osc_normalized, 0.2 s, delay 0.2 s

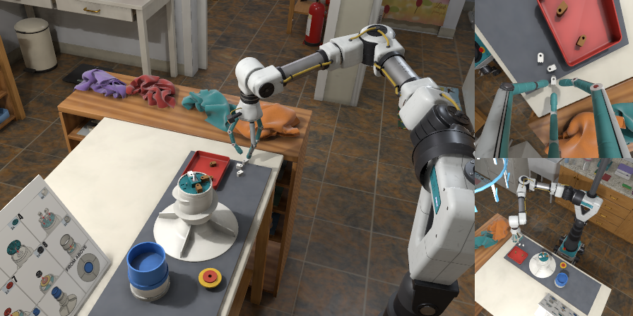R 524 -432 55, 0 0 -100, 47 -88 0, 27, tips 0 -20 199, 17 9 200, -17 10 199. Base. Camera 322 717 979, 15 -76 -63, -97 -23 4

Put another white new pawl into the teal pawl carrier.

[0.000, 0.018, -0.077, 0.001, 0.001, 0.021, 0.69, 0.000, 0.000, 0.000, 0.000, 0.000, 0.000, 0.000, 0.000, 0.000, 0.000, 0.000, 0.000]
